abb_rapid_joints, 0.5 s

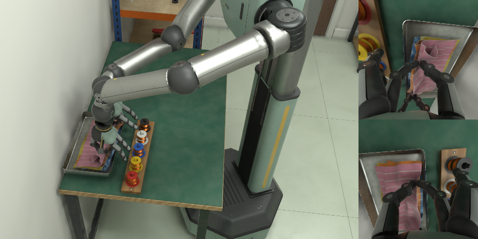R joints 38 -14 -16 48 -27 -103 -107, 578 -23 71, -17 -17 -97, -91 41 9, 0, tips 0 -13 147, 23 78 145, 0 2 147, -23 87 142. L joints 78 11 -112 49 -58 9 -71, 649 112 71, 4 -11 -99, 92 -39 8, 0, tips 0 12 146, 23 -78 145, 0 -5 148, -23 -87 141. Torso joints 848. Base. Camera 756 1165 1294, -25 -66 -71, -95 31 4
T_ROB_R: MoveAbsJ [38.3,-13.8,-16.2,48.5,-27.4,-102.9,-107.4], vmax, fine, tool0;
T_ROB_R: g_MoveTo 0.0;
T_ROB_R: Set_thumb [0.0,-13.4,146.8];
T_ROB_R: Set_index [23.0,77.9,144.8];
T_ROB_R: Set_middle [0.0,2.1,147.2];
T_ROB_R: Set_ring [-23.0,86.5,141.6];
T_ROB_L: MoveAbsJ [78.3,10.9,-112.0,49.3,-57.9,9.4,-70.5], vmax, fine, tool0;
T_ROB_L: g_MoveTo 0.0;
T_ROB_L: Set_thumb [0.0,12.2,146.1];
T_ROB_L: Set_index [23.0,-77.9,144.6];
T_ROB_L: Set_middle [0.0,-5.1,148.3];
T_ROB_L: Set_ring [-23.0,-86.9,141.4];
Set_torso [847.6];
Set_base [0.0,0.0,0.0];

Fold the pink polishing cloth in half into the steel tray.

T_ROB_R: g_MoveTo 23.3;
T_ROB_R: Set_thumb [0.0,-21.4,144.5];
T_ROB_R: Set_index [23.0,102.9,128.9];
T_ROB_R: Set_middle [0.0,19.2,147.2];
T_ROB_R: Set_ring [-23.0,100.5,130.6];
T_ROB_L: MoveAbsJ [78.3,10.8,-112.1,49.2,-58.0,9.5,-70.5], vmax, fine, tool0;
T_ROB_L: g_MoveTo 23.2;
T_ROB_L: Set_thumb [0.0,20.9,144.6];
T_ROB_L: Set_index [23.0,-101.7,129.6];
T_ROB_L: Set_middle [0.0,-19.6,146.2];
T_ROB_L: Set_ring [-23.0,-97.9,133.4];
Set_base [0.1,0.1,0.0];
